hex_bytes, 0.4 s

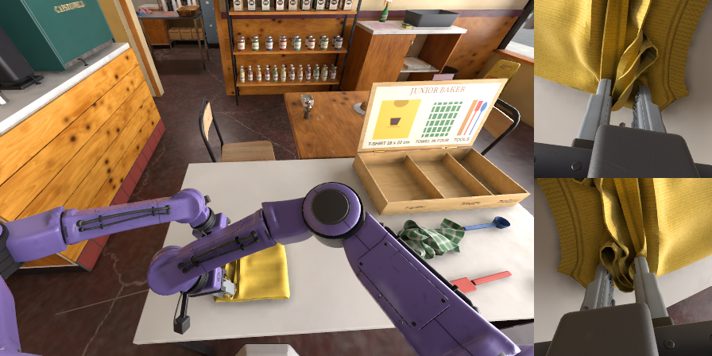R -114 619 175, 39 92 7, 92 -39 4, 24. L -121 619 312, 39 92 -3, -92 39 -6, 24. Base. Head 0 46. Camera 654, 0 72 70, 100 0 0

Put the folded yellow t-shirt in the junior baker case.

8007687C18E17FC80BBFE7FE8957C67137F47F8BDC800800800800800
